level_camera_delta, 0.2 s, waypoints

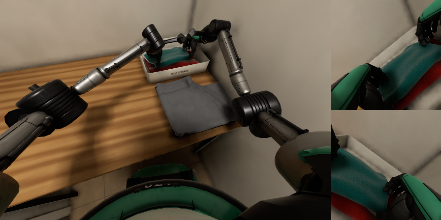R 133 365 606, -14 98 14, -35 -18 92, 48, tips 14 15 124, 21 79 125, 4 79 125, -13 79 122, -28 81 109. L -33 363 529, 3 98 19, 18 19 -97, 44, tips 14 -17 125, 21 -76 125, 4 -76 126, -13 -77 122, -28 -79 110. Base. Head -7 49. Camera 433, 2 86 52, 100 -2 0

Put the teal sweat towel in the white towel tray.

R500498502501500501507t501495500i500503500m500503500r500505500l500503500 L500498502500500500509t501506500i500494500m500494500r500494500l500494500 B500500500
